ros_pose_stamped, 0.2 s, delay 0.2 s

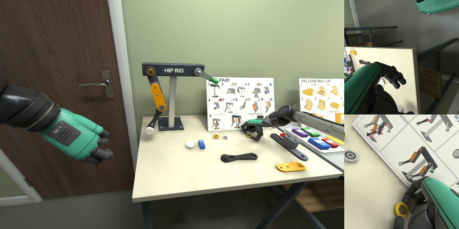R 668 -522 -4, 1 -1 -100, 97 23 1, 14, tips 17 26 107, 18 66 108, 6 43 65, -9 40 58, -21 40 53. L 493 142 161, 71 -1 -70, 47 75 47, 52, tips 15 -13 125, 24 -80 126, 6 -81 125, -10 -40 66, -21 -39 59. Base. Camera 211 -15 407, 86 -16 -48, -16 -99 4
right_pose: {position: {x: 0.6681, y: -0.5217, z: -0.0041}, orientation: {x: 0.619, y: 0.786, z: -0.002, w: 0.009}}
right_gripper: {position: 0.0135}
right_thumb: {thumb_x: 0.0175, thumb_y: 0.0262, thumb_z: 0.1066}
right_index: {index_x: 0.0176, index_y: 0.0660, index_z: 0.1076}
right_middle: {middle_x: 0.0063, middle_y: 0.0434, middle_z: 0.0655}
right_ring: {ring_x: -0.0094, ring_y: 0.0400, ring_z: 0.0582}
right_little: {little_x: -0.0211, little_y: 0.0398, little_z: 0.0526}
left_pose: {position: {x: 0.4935, y: 0.1422, z: 0.1613}, orientation: {x: 0.329, y: 0.862, z: 0.134, w: 0.362}}
left_gripper: {position: 0.0525}
left_thumb: {thumb_x: 0.0146, thumb_y: -0.0130, thumb_z: 0.1247}
left_index: {index_x: 0.0240, index_y: -0.0804, index_z: 0.1257}
left_middle: {middle_x: 0.0063, middle_y: -0.0805, middle_z: 0.1251}
left_ring: {ring_x: -0.0098, ring_y: -0.0404, ring_z: 0.0655}
left_little: {little_x: -0.0215, little_y: -0.0394, little_z: 0.0592}
base: {forward: 0.0000, left: 0.0000, turn_left: 0.000}

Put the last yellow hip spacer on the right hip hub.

right_pose: {position: {x: 0.6779, y: -0.5089, z: 0.0201}, orientation: {x: 0.567, y: 0.823, z: 0.019, w: 0.045}}
right_gripper: {position: 0.0000}
right_thumb: {thumb_x: 0.0179, thumb_y: 0.0367, thumb_z: 0.1031}
right_index: {index_x: 0.0194, index_y: 0.0549, index_z: 0.1031}
right_middle: {middle_x: 0.0063, middle_y: 0.0444, middle_z: 0.0634}
right_ring: {ring_x: -0.0104, ring_y: 0.0416, ring_z: 0.0567}
right_little: {little_x: -0.0211, little_y: 0.0409, little_z: 0.0512}
left_pose: {position: {x: 0.4936, y: 0.1421, z: 0.1614}, orientation: {x: 0.329, y: 0.862, z: 0.134, w: 0.362}}
left_thumb: {thumb_x: 0.0145, thumb_y: -0.0131, thumb_z: 0.1247}
left_index: {index_x: 0.0240, index_y: -0.0808, index_z: 0.1256}
left_ring: {ring_x: -0.0099, ring_y: -0.0404, ring_z: 0.0656}
left_little: {little_x: -0.0212, little_y: -0.0394, little_z: 0.0589}
